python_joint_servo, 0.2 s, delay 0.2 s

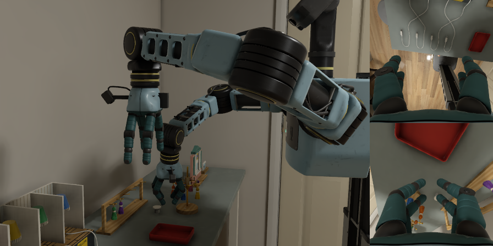R joints 90 32 -109 97 79 -80 50, 479 -149 891, 7 -20 -98, 95 31 0, 20, tips 19 -18 131, 19 18 131, -19 18 131, -19 -18 131. L joints 123 56 -106 103 -70 98 -45, 453 255 1130, 0 0 -100, 0 -100 0, 112, tips 19 66 131, 19 -66 131, -19 -66 131, -19 66 131. Torso joints 724. Base. Camera 267 1004 1290, 14 -98 -13, -99 -14 1
right.servo_j([1.579, 0.552, -1.903, 1.698, 1.386, -1.405, 0.870])
right.gripper.move(0.020)
right.move_thumb(0.019, -0.018, 0.131)
right.move_index(0.019, 0.018, 0.131)
right.move_middle(-0.019, 0.018, 0.131)
right.move_ring(-0.019, -0.018, 0.131)
left.servo_j([2.154, 0.983, -1.854, 1.797, -1.217, 1.703, -0.778])
left.gripper.move(0.112)
left.move_thumb(0.019, 0.066, 0.131)
left.move_index(0.019, -0.066, 0.131)
left.move_middle(-0.019, -0.066, 0.131)
left.move_ring(-0.019, 0.066, 0.131)
torso.move(0.724)
base.move(0.000, 0.000, 0.000)

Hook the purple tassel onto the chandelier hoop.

right.servo_j([1.538, 0.433, -1.899, 1.438, 1.367, -1.204, -0.061])
left.servo_j([2.146, 0.988, -1.860, 1.807, -1.225, 1.691, -0.776])
torso.move(0.731)
